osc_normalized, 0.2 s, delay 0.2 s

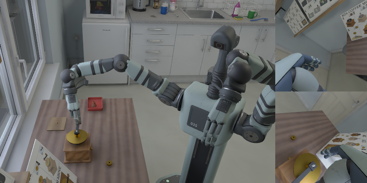R 417 -537 225, -12 -3 -99, 62 78 -10, 81, tips 14 -12 103, 20 90 104, 5 92 104, -10 35 66. L 452 109 505, 0 0 -100, -100 0 0, 81, tips 13 10 103, 18 -89 104, 3 -89 105, -11 -90 102. Base. Camera 1088 230 1023, -71 -45 -54, -57 82 7

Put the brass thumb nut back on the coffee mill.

[-0.002, 0.047, -0.007, 0.000, 0.000, 0.000, -0.99, 0.002, 0.016, 0.005, -0.003, -0.039, 0.004, 0.006, -0.024, -0.001, 0.003, 0.000, -0.025, 0.000, 0.000, 0.000, 0.000, 0.000, 0.000, -1.00, 0.000, 0.000, 0.000, 0.000, 0.000, 0.000, 0.000, 0.000, 0.000, 0.000, 0.000, 0.000, 0.000, 0.000, 0.000]
